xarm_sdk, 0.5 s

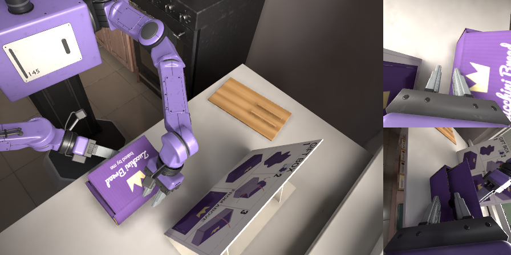R 487 3 92, 55 67 -50, 64 5 77, 35. L 662 20 87, 4 -47 -88, -100 -9 0, 30. Base. Camera 900 -102 828, -40 40 -83, 63 77 7
right.set_servo_cartesian([486.6, 2.8, 91.9, 123.3, -23.4, 125.9])
right.set_gripper_position(319)
left.set_servo_cartesian([661.7, 19.5, 86.8, 179.9, -27.9, -85.0])
left.set_gripper_position(271)
base.move(0.0, 0.0, 0.0)

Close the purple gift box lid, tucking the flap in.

right.set_servo_cartesian([471.6, 0.9, 92.7, 123.4, -23.3, 125.8])
left.set_servo_cartesian([662.9, 22.8, 105.5, 179.8, -27.9, -84.9])
left.set_gripper_position(275)
base.move(-0.1, 0.0, 0.0)
